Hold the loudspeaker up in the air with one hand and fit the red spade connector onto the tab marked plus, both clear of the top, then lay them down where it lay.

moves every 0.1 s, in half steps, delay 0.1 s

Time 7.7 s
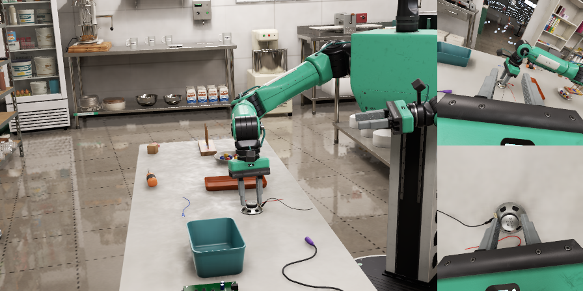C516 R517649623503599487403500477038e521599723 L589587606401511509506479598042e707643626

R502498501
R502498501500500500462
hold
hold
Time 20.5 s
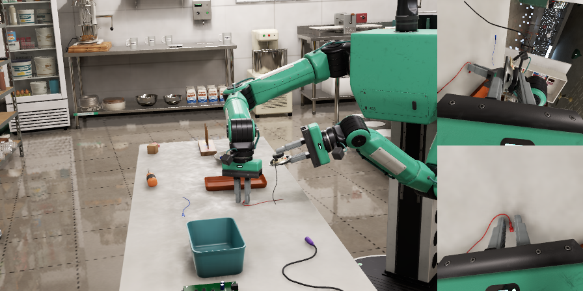C516 R511653638499600495406500533016e514592733 L538614618405531503469405500023e659647653

R503502502
R503504502
R502498501
hold
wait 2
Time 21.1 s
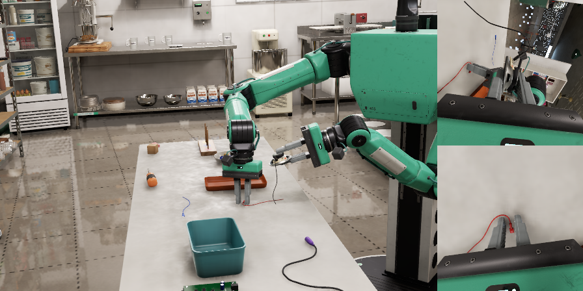C516 R511653638499600495406500533016e514592733 L538614618405531503469405500023e659647653

hold
hold
R503498502
R503498502500500500484
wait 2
R504498501
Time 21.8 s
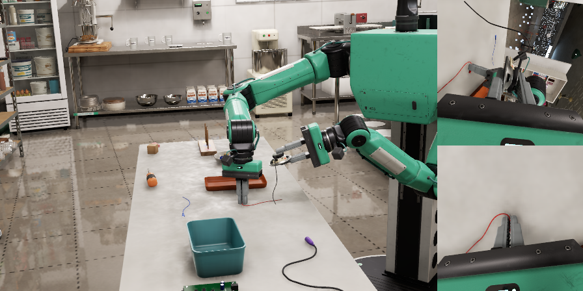C516 R511653638499600495406500533003e514592734 L538614618405531503469405500023e659647653

R504494501
R502482501
R500466500
R501446496497500501500
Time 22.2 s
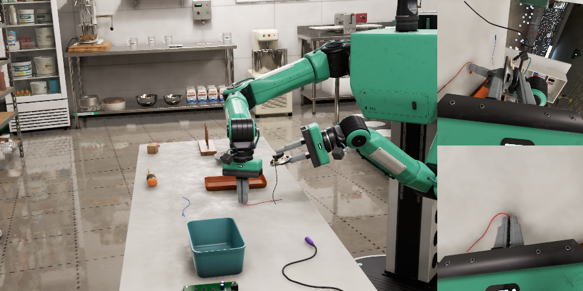C516 R511650638499600495406500533003e514591734 L538614618405531503469405500023e659647653

R500430486496498499500
R494416462487496498500
R489412442479496495500
R484410427475494495500
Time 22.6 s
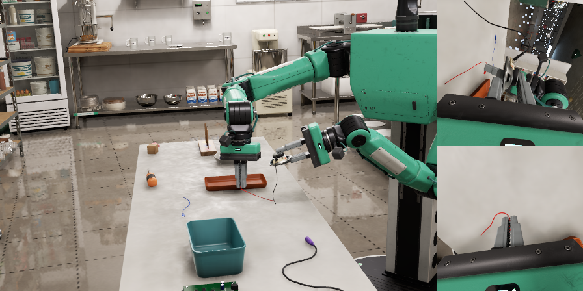C516 R510635631500599486405505531003e513585732 L538614618405531503469405500023e659647653

R485410422473494494500
R483410421470494494500
R488412425470494494500
R505416436467494495500
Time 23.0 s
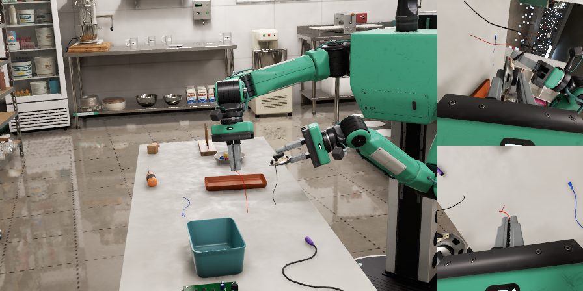C516 R506617615506594467404515524003e515580724 L538614618405531503469405500023e659647653

R532424449466492494500
R564440476463492494500
R595458499461492493500
R608470512464492493500
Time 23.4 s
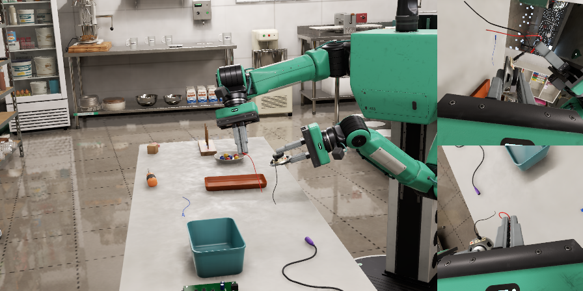C516 R518604608512583445404523514003e513582729 L538614618405531503469405500023e659647653

R604474514467492492500
R590482510471492493500
R573492503477494494500
R549504495486496495500
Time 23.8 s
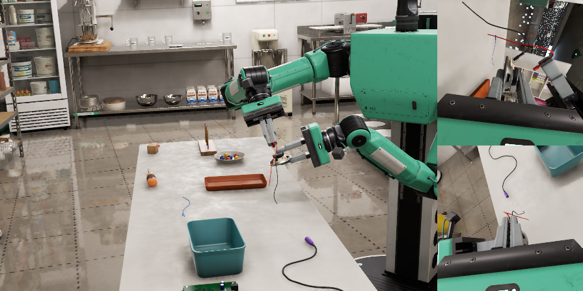C516 R536600610519569430405529504003e512590737 L538614618405531503469405500023e659647653

R528514487
R514512490
R507504497
hold
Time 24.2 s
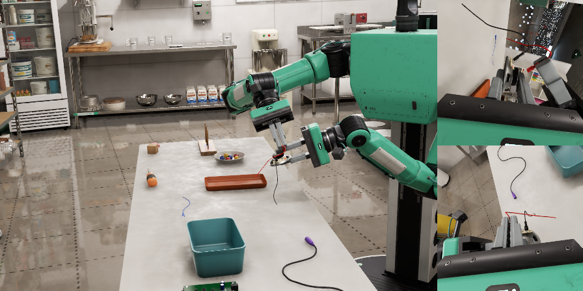C516 R539603608520567428405531502003e513592736 L538614618405531503469405500023e659647653

hold
hold
hold
hold
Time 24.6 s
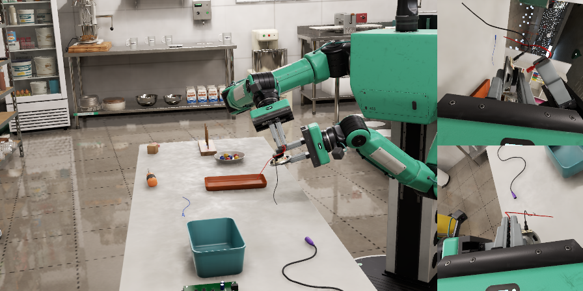C516 R539603609520567428405531502003e513592736 L538614618405531503469405500023e659647653

hold
R492506490
R486514481
R492516483
R501512491
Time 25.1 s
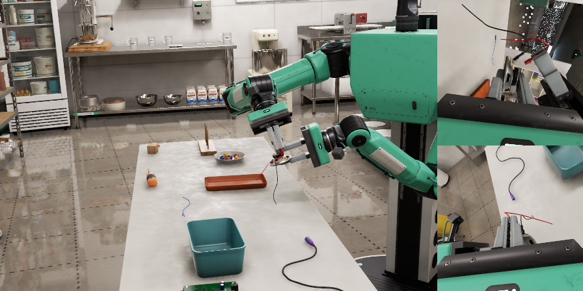C516 R537605606520567429405531502003e514592735 L538614618405531503469405500023e659647653

hold
hold
hold
hold
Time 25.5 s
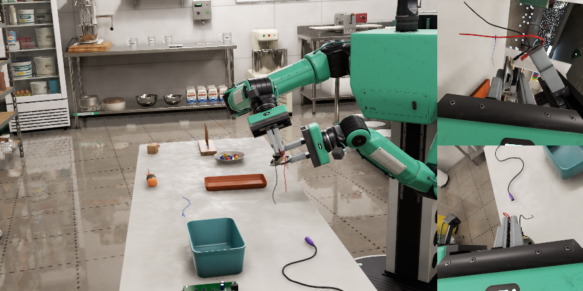C516 R537606606520567428405531502003e514593734 L538614618405531503469405500023e659647653

R503498499
hold
hold
R503500502
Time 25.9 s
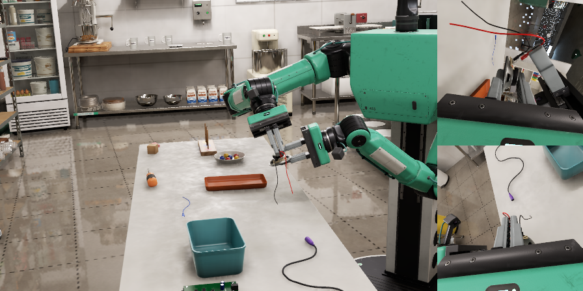C516 R537606606520567428405531502003e514593734 L538614618405531503469405500023e659647653

R505500503497500501500
R504502505
R504502505
hold
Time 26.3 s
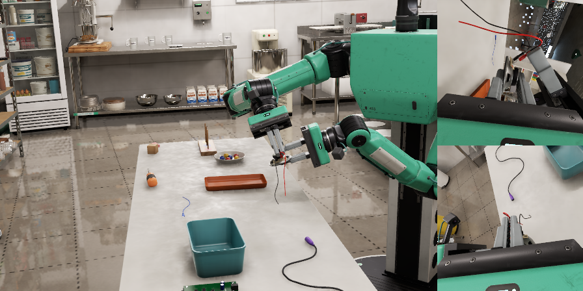C516 R537607606520566428405531502003e514594735 L538614618405531503469405500023e659647653

R505500503
R504502505
R504502505
hold
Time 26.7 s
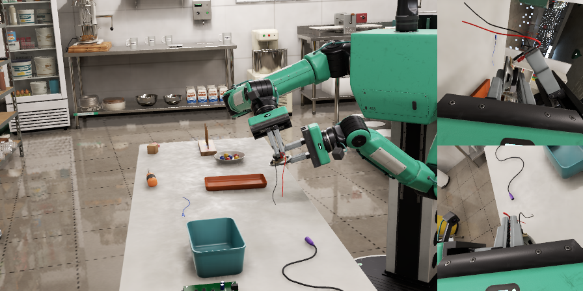C516 R537607607520566427405531502003e514594736 L538614618405531503469405500023e659647653

R505500503
hold
hold
hold
